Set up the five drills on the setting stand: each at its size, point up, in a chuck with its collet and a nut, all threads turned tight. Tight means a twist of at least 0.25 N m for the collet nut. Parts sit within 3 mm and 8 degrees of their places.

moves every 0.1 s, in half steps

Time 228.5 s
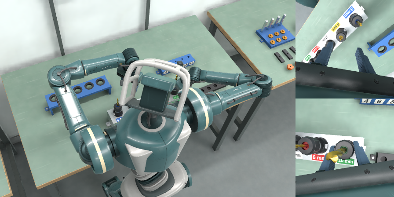C555 R550844514469588536575499566040e633775465 L491810483499600500415499552054e423754451

R500498498498534500500
R500498498498534500500
R500498498500524500500
hold
hold
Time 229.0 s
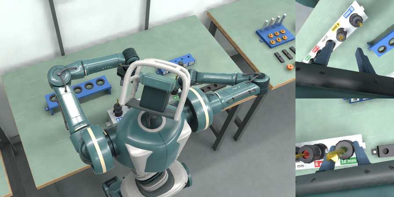C555 R550844514477588541586499551040e632776468 L491810483499600500415499552054e423754451

R500498498498506502510
R500498498498506502508
R500498500500504500500
hold
R500496500498500500506
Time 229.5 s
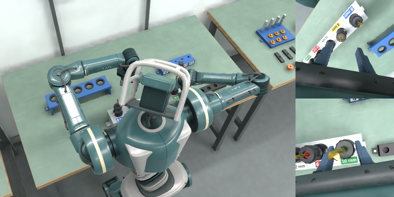C555 R550843514477588541587500549048e631776469 L491810483499600500415499552054e423754451

R500472500495500497500
R502446502489502493500
R502436500480502487500
R502438500471500483500
R502436500467500480500
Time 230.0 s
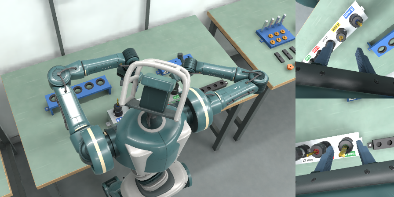C555 R550831514485595528588500548054e629776473 L491810483499600500415499552054e423754451

R502434498465500480500
R501432496465500480500
R505436497467500480500
R525458497478500487500
R548484494
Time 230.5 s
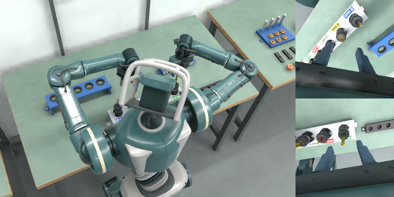C555 R552814512500600500587500549054e621776485 L490810483499600500415499552054e423754451

R572502491
R580510491
R569516493
R551518493
R528512496
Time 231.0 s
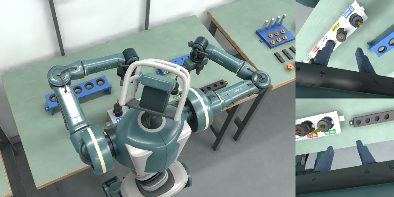C555 R570817510500600500587500549054e631774469 L491810483499600500415499552054e423754451

hold
hold
R500500500
hold
hold
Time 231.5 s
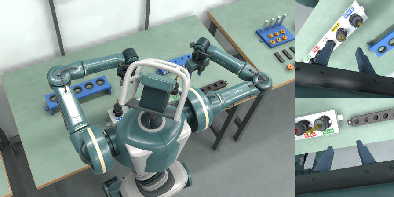C555 R571817510500600500587500549054e632774468 L491810483499600500415499552054e423754451

hold
hold
hold
hold
hold
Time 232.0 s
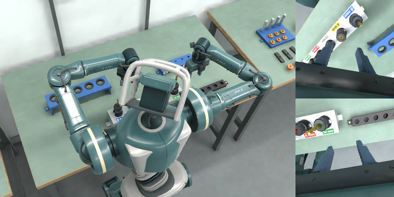C555 R571817510500600500587500549054e632774468 L491810483499600500415499552054e423754451

done
